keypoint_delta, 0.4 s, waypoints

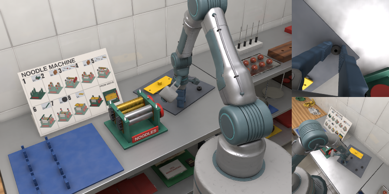R 121 908 1223, 0 100 0, -29 0 -96, 24. Base. Camera 928, -3 57 82, 100 5 0

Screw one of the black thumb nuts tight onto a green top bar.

R485446475483501478515501521 B500500500
